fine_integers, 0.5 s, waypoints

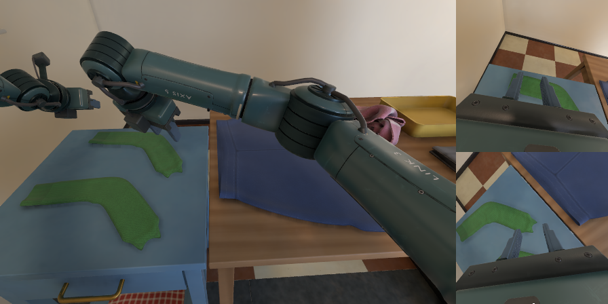R 565 44 956, 43 -22 -87, -58 -81 -8, 44. L 760 269 954, 84 -12 -54, -14 -99 0, 36. Base. Camera 115 -16 1228, 78 -15 -61, -18 -98 0
56515,4375,95568,28189,-9365,7609,4357,76006,26890,95398,26889,-1850,14796,3577,0,0,0

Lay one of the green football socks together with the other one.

59776,5522,86034,28362,-9012,7612,4357,78524,28963,85993,27048,-1524,14838,3577,-26,-8,2
